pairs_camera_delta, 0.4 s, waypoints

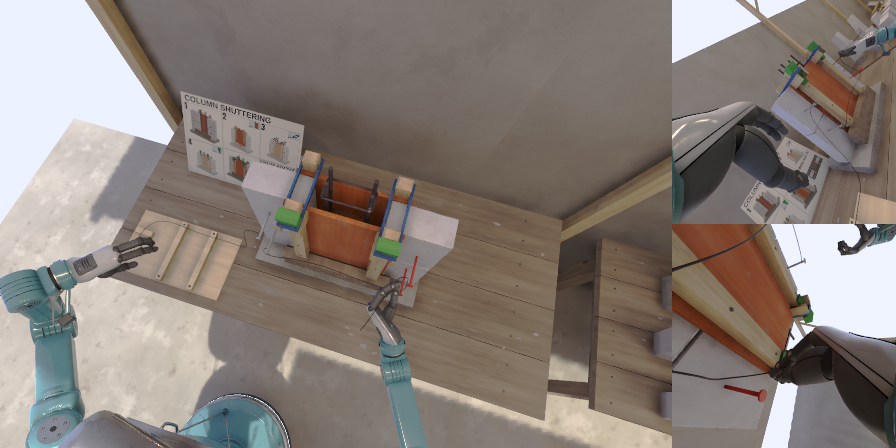R 149 150 880, 47 -87 -13, -87 -44 -22, 0, tips 14 48 124, 23 45 124, 5 49 127. L -464 77 860, 40 -7 92, -76 54 37, 66, tips 15 -6 125, 21 -87 126, 4 -87 126. Base. Camera 1203, 2 -36 -93

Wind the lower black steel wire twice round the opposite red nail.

R: position x=-1 y=-20 z=+12 rotation rx=-0.3 ry=+3.3 rz=-1.0 thumb thumb_x=+3 thumb_y=+19 thumb_z=-9 index index_x=-4 index_y=-11 index_z=-5 middle middle_x=+0 middle_y=-10 middle_z=-5 | L: position x=+0 y=+0 z=+0 grip=+1 thumb thumb_x=+0 thumb_y=+1 thumb_z=+0 index index_x=+0 index_y=+0 index_z=+0 middle middle_x=+0 middle_y=+0 middle_z=+0 | base forward=+0 left=+0 turn_left=+0.0
